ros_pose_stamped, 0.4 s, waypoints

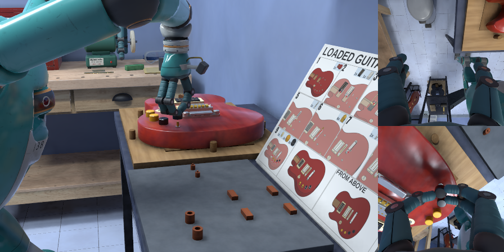R 473 -61 936, 0 -1 -100, -62 -78 1, 15, tips 0 -18 130, 12 14 131, -12 14 131. L 341 417 1026, 0 0 -100, 0 -100 0, 126, tips 0 75 145, 12 -74 147, -12 -74 147. Base. Camera 367 -1059 1209, 13 95 -29, 99 -13 0
right_pose: {position: {x: 0.4730, y: -0.0614, z: 0.9363}, orientation: {x: 0.944, y: -0.329, z: 0.004, w: 0.005}}
right_gripper: {position: 0.0145}
right_thumb: {thumb_x: 0.0000, thumb_y: -0.0180, thumb_z: 0.1299}
right_index: {index_x: 0.0115, index_y: 0.0135, index_z: 0.1311}
right_middle: {middle_x: -0.0115, middle_y: 0.0137, middle_z: 0.1312}
left_pose: {position: {x: 0.3406, y: 0.4172, z: 1.0258}, orientation: {x: -1.000, y: 0.000, z: -0.002, w: 0.001}}
left_gripper: {position: 0.1261}
left_thumb: {thumb_x: 0.0000, thumb_y: 0.0751, thumb_z: 0.1454}
left_index: {index_x: 0.0115, index_y: -0.0741, index_z: 0.1465}
left_middle: {middle_x: -0.0115, middle_y: -0.0741, middle_z: 0.1465}
base: {forward: 0.0000, left: 0.0000, turn_left: 0.000}

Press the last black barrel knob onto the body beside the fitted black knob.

right_pose: {position: {x: 0.4726, y: -0.0624, z: 0.9324}, orientation: {x: 0.944, y: -0.329, z: 0.004, w: 0.005}}
right_gripper: {position: 0.0000}
right_thumb: {thumb_x: 0.0000, thumb_y: -0.0072, thumb_z: 0.1240}
right_index: {index_x: 0.0115, index_y: 0.0046, index_z: 0.1267}
right_middle: {middle_x: -0.0115, middle_y: 0.0048, middle_z: 0.1268}
left_pose: {position: {x: 0.3407, y: 0.4174, z: 1.0258}, orientation: {x: -1.000, y: 0.000, z: -0.003, w: 0.001}}
base: {forward: 0.0000, left: 0.0001, turn_left: 0.000}
